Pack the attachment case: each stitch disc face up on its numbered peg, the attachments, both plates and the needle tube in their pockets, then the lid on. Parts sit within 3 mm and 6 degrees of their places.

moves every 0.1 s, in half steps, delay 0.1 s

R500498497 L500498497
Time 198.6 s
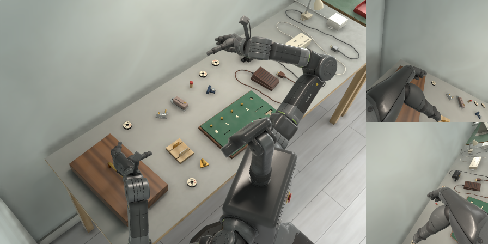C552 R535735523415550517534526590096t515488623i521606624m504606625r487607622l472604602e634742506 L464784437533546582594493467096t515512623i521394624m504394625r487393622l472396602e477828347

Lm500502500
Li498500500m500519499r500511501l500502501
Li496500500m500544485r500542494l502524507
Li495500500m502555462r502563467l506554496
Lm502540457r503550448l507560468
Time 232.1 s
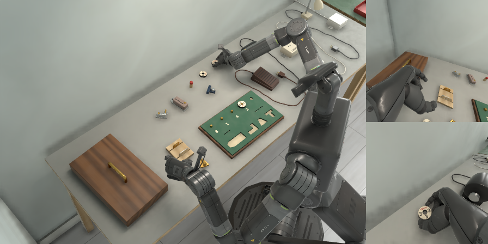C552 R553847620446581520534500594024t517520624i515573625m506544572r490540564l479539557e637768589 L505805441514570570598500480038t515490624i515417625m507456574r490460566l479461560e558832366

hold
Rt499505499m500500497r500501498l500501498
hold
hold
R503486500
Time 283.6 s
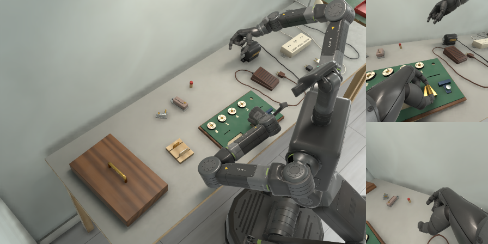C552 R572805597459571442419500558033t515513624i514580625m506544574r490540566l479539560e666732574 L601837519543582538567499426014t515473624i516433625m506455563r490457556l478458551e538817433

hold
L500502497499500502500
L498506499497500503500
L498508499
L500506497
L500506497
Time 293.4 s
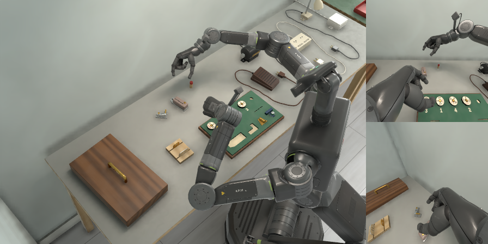C552 R504805551487569428402500518039t515510624i514583625m506544574r490540566l479539560e615782583 L543801503533578553585500447024t516480624i515426625m506457574r490460566l478461560e526798398

R422560444499486502500 L418498420504482498500
R432572450499488502500 L423498414506482499500
R449582464500492500500 L431498410507484498500e540494401
R466584475502496501500 L438498405504484498500e545488400
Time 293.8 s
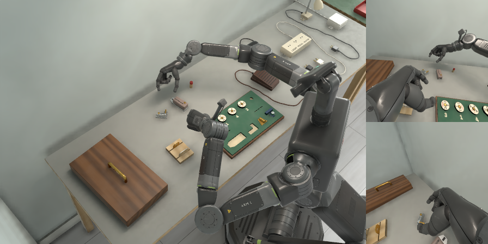C552 R488819540495568427400500508039t515510624i514583625m506544574r490540566l479539560e595789568 L525801487527576560591500458024t516480624i515426625m506457574r490460566l478461560e531799379

R482574488502498501500 L443498402504484498500e553484404
R492562494 L450498400504484498500e560480404
R498542496499500502500 L456498396504484498500
R501528498 L461498393503486500500
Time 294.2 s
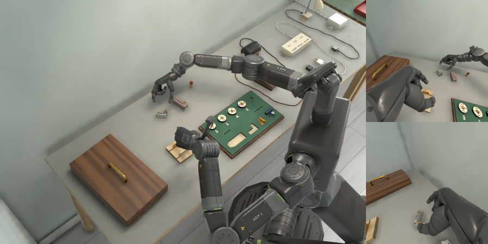C552 R484833537496569427400500506039t515510624i514583625m506544574r490540566l479539560e587796558 L513801467521573565595500469024t516480624i515426625m506457574r490460566l478461560e542796358

R500510500 L467500401503488500500
L474500409503488500500
L483506426503490500500
L490510443503492500500
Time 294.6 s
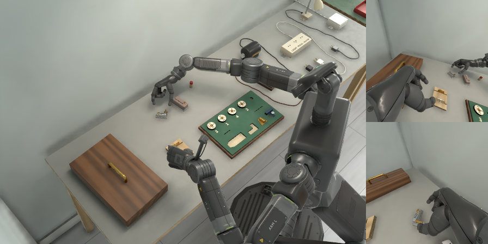C552 R484836537496568427400500506039t515510624i514583625m506544574r490540566l479539560e586798556 L506801447516572568597500477024t516480624i515426625m506457574r490460566l478461560e556788342

L494516464
L496516479
L501510493
hold
